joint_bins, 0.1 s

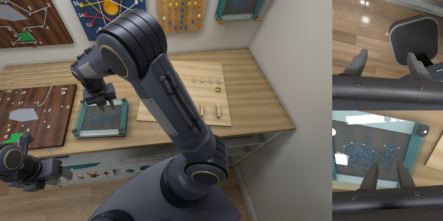R joints -39 47 -28 91 1 52 36, 487 -58 97, 0 0 -100, -31 -95 0, 34. L joints -3 9 6 131 -29 47 9, 311 201 121, 0 0 -100, -35 -94 0, 72. Torso joints 511. Base. Head -36 58. Camera 28 -39 690, 43 -31 -85, -59 -81 0

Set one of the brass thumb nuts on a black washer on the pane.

135 122 125 133 126 126 118 78 128 128 128 128 128 128 128 168 128 128 128 128 128 128
